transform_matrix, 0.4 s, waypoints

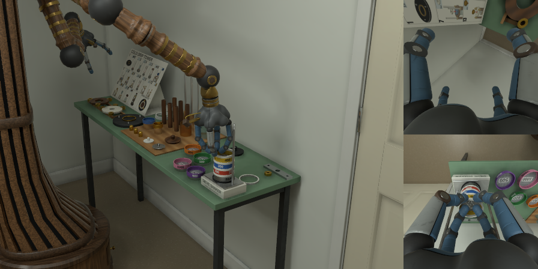R 560 -720 173, 12 2 -99, 57 82 9, 22, tips 0 -21 178, 21 0 179, -1 21 179, -21 1 178. L 395 581 246, 39 42 -82, -23 -82 -53, 195, tips 0 110 179, 110 0 179, 0 -110 179, -110 0 179. Base. Camera -202 -2330 951, 37 85 -37, 92 -40 0
right matrix: -0.811 0.572 0.123 0.560 0.578 0.816 0.018 -0.720 -0.090 0.085 -0.992 0.173; gripper: 0.022; thumb: 0.000 -0.021 0.178; index: 0.021 0.000 0.179; middle: -0.001 0.021 0.179; ring: -0.021 0.001 0.178
left matrix: 0.893 -0.229 0.388 0.395 -0.393 -0.817 0.422 0.581 0.220 -0.529 -0.820 0.246; gripper: 0.195; thumb: 0.000 0.110 0.179; index: 0.110 0.000 0.179; middle: 0.000 -0.110 0.179; ring: -0.110 0.000 0.179
base: 0.000 0.000 0.000

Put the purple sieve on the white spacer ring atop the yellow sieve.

right matrix: -0.814 0.567 0.124 0.523 0.573 0.819 0.021 -0.704 -0.090 0.088 -0.992 0.183; gripper: 0.024; index: 0.021 -0.001 0.179; middle: 0.001 0.022 0.179; ring: -0.022 0.000 0.179
left matrix: 0.893 -0.229 0.388 0.395 -0.393 -0.818 0.421 0.581 0.221 -0.528 -0.820 0.246
